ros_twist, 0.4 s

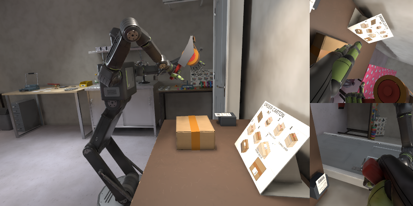R 460 28 375, 78 19 -60, -26 97 -3, 62, tips 16 -36 106, 21 41 65, 5 39 65, -12 31 61, -22 28 59. L 543 173 494, -20 -96 18, -52 26 81, 29, tips 56 -104 74, 27 -144 97, 4 -153 102, -17 -145 97, -40 -125 83. Base. Camera 521 -1235 528, -20 95 -23, 98 19 -7

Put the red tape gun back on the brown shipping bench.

right_twist: {linear: {x: -0.003, y: 0.001, z: -0.008}, angular: {x: -0.06, y: -0.06, z: 0.02}}
right_gripper: {position: 0.063}
right_thumb: {thumb_x: 0.000, thumb_y: 0.000, thumb_z: 0.000}
right_index: {index_x: -0.002, index_y: 0.001, index_z: 0.006}
right_middle: {middle_x: 0.000, middle_y: 0.003, middle_z: -0.001}
right_ring: {ring_x: 0.000, ring_y: 0.000, ring_z: 0.000}
right_little: {little_x: 0.000, little_y: 0.000, little_z: 0.000}
left_twist: {linear: {x: 0.007, y: 0.003, z: 0.012}, angular: {x: -0.04, y: 0.06, z: 0.03}}
left_gripper: {position: 0.029}
left_thumb: {thumb_x: 0.000, thumb_y: 0.000, thumb_z: 0.000}
left_index: {index_x: 0.000, index_y: 0.000, index_z: 0.000}
left_middle: {middle_x: 0.000, middle_y: 0.000, middle_z: 0.000}
left_ring: {ring_x: 0.000, ring_y: 0.000, ring_z: 0.000}
left_little: {little_x: 0.000, little_y: 0.000, little_z: 0.000}
cmd_vel: {linear: {x: 0.000, y: 0.000}, angular: {z: 0.000}}
